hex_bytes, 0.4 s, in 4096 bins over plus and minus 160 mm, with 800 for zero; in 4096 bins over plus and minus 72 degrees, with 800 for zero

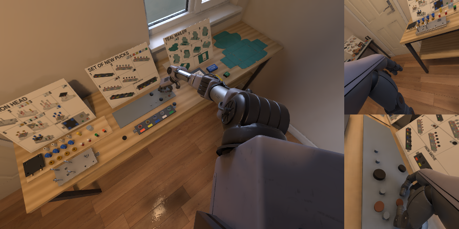R -51 862 627, 0 100 0, -100 0 8, 10, tips 15 28 108, 22 64 109, 5 44 74, -11 40 66, -27 38 60. L -233 678 -322, 0 100 0, 97 0 -25, 96, tips 15 12 123, 26 -105 124, 5 -106 125, -16 -106 122, -40 -102 103. Base. Camera 865, 0 89 45, 100 0 0

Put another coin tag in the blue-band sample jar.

800800800800800800F978018347FD8017A87FB800800800800800800800800800800800800800800800000800800800800800800800800800800800800800800800800800800
